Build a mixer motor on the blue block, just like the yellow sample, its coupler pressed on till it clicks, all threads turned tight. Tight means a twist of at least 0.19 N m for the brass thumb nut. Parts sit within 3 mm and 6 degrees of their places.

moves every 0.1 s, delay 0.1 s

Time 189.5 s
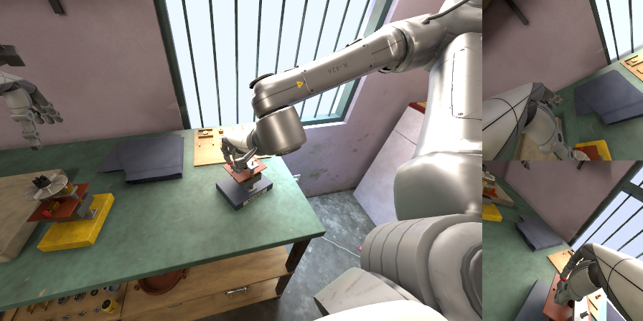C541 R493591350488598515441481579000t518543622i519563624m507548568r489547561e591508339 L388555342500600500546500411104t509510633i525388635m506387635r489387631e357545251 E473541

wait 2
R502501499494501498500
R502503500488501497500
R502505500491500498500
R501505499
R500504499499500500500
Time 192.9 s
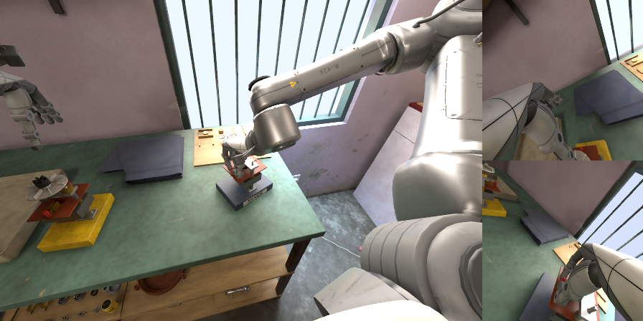C541 R493596350491600503441492581000t518543622i519563624m507548568r489547561e590509340 L388555342500600500546500411104t509510633i525388635m506387635r489387631e356545251 E473541

R500500499
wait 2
Rt501506498i501494498
Rt500502499i500498499
Rt500499500i500501500
hold
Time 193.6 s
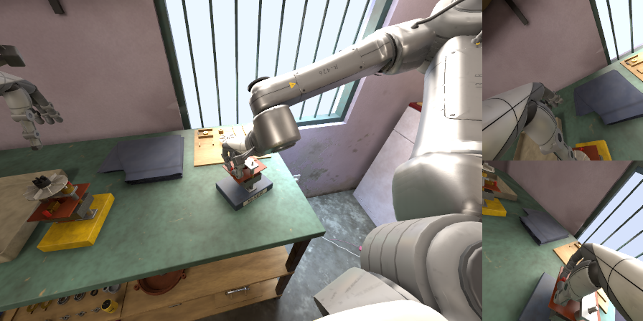C541 R493597350491600503441492581000t518542622i519563624m507548568r489547561e590509341 L388555342500600500546500411104t509510633i525388635m506387635r489387631e356545251 E473541

R501499499t500499500i500501500
R501498499
R500495499t500497500i500503500
R500490499t499493499i499505499m500499504r500499503
R500483498t499493500m500499507r500498506
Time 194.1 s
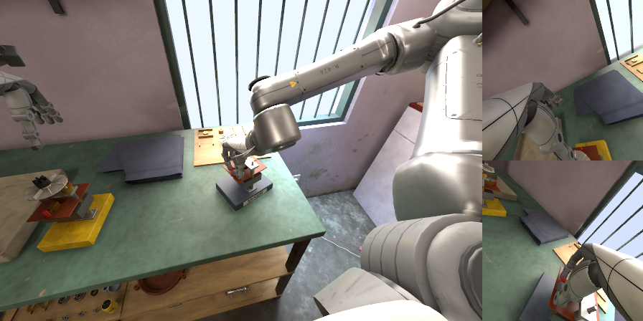C541 R493596350491600503441492581000t518540623i519565624m507548568r489547561e590509340 L388555342500600500546500411104t509510633i525388635m506387635r489387631e356545251 E473541

R500478498i499502500m500498508r500497507
R500480499i500499500m500500507r500498506
R500486500m500500505r500499505
R500493500
Rm500501502
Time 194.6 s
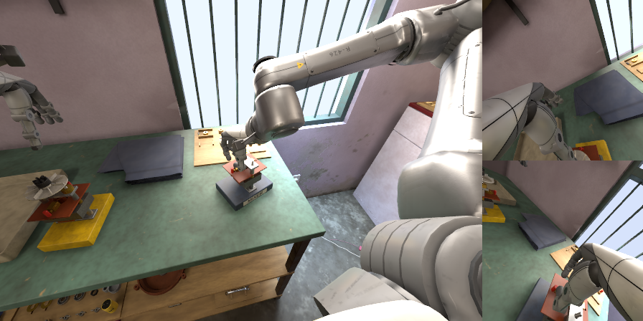C541 R493587350491600503441492581008t517533622i518569624m507547578r489543570e593507337 L388555342500600500546500411104t509510633i525388635m506387635r489387631e356545251 E473541

hold
hold
R501499498t500499501i500501502m500500501
Rt498492507i499511509m499501511
Rt495477512i501526513m498513536
Rt493464509i504536508m498543550
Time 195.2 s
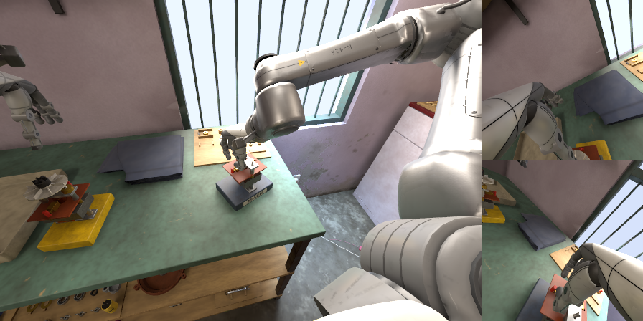C541 R493587350491600503441492581017t516528627i518576631m506547587r489543571e594506337 L388555342500600500546500411104t509510633i525388635m506387635r489387631e356545251 E473541

Rt494468503i505527502m499556541
Ri506516498m502549517
R500499499t499492499i504506499m503527503
Rt499496499
Ri501503499
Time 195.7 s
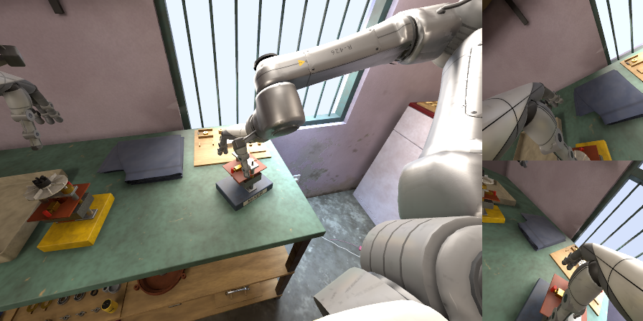C541 R493587350491600503441492581103t509491633i525611635m507610636r489543571e594506337 L388555342500600500546500411104t509510633i525388635m506387635r489387631e356545251 E473541

R500496499t501505500i501498500m500495499
R500490499t501509501i500494501m500491500
R500481499t502511501i500491501m500489500
R500472499t502510500i500490500m500489500
R501467498t502510500i500490500m500489500e506490489
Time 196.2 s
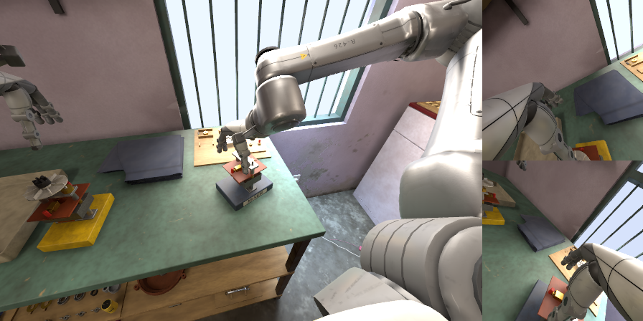C541 R493583350491600503442492581089t510499634i525606636m507603636r489543571e595505335 L388555342500600500546500411104t509510633i525388635m506387635r489387631e356545251 E473541

R500465498t502509500i500491499m500489500
R500464500500501500500t502510500i500491500m500489500
R501464502500502500500t502510500i500490500m500489500
R501470507500504500500t502510500i500490500m500489500
R502480513500507499500t502509500i500489500m500490500
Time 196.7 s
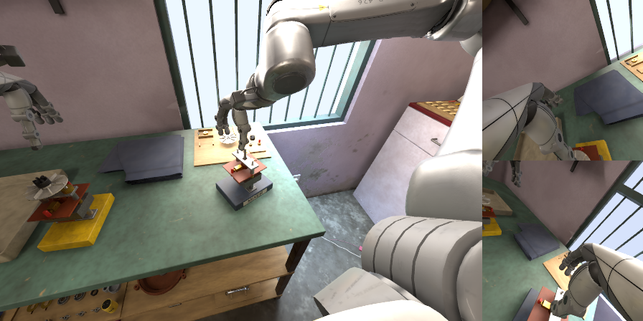C541 R493563351491600504443492582053t513516634i525588636m507583635r489543571e599501329 L388555342500600500546500411104t509510633i525388635m506387635r489387631e356545251 E473541

R502495520500512499500t501509500i500489500m500493500
R503510527500515499500t501509500i500489500m500495500
R504521531499517499500t500503500i500495500m500495500e481498512
R505526532499518499500t500503500i500496500
R505528532500519499500m500498499
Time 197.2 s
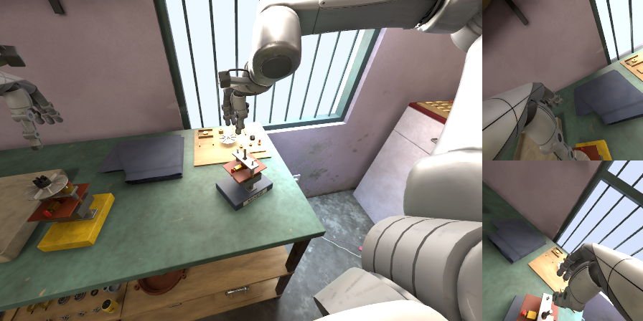C541 R495564362493600504462494592030t515528634i525573636m507573636r489543571e594500332 L388556342500600500546500411104t509510633i525388635m506387635r489387631e356545251 E473541

R504530532501519498500t500506499i500495499m500497499r500500498
R504530532501519498500t500502500i500499500m500501500r500500501
R504530532500518499500m500501501r500500501
R505530533500518499500i500502500
R505529533500519499500e471509517
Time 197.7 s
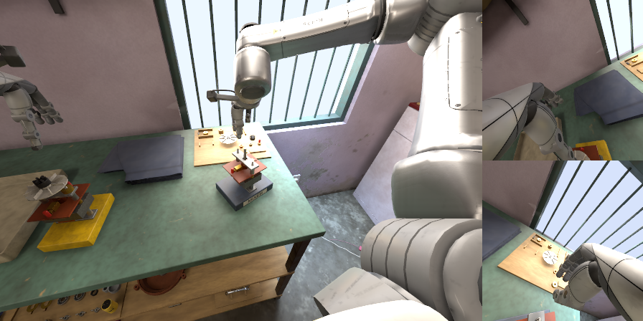C541 R497582382497600504498496600025t515530634i525571636m507572635r489543572e580504342 L388556342500600500546500411104t509510633i525388635m506387635r489387631e357545251 E473541

R505529532500519499500
R504529532500518500500
R504530532500518500500
R505530533500518499500
R505528532500518499500
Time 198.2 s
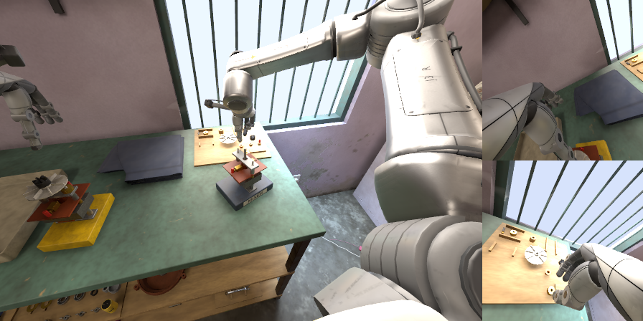C541 R500597399499600502532498595025t515530634i525571635m507572636r489543572e566511350 L388555341500600500546500411104t509510633i525388635m506387635r489387631e357545251 E473541

R504526529500516500500
R503521522501513500500
R503513514501509499500
R502506507501505500500
R501502502
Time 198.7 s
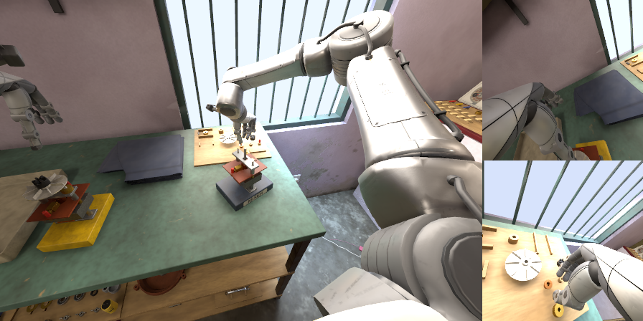C541 R501608412501600501553498585025t515530634i525571635m507572636r489543572e558519355 L388555341500600500546500411104t509510633i525388635m506387635r489387631e357545251 E473541

R500500500
hold
hold
hold
R497503501
R494507503
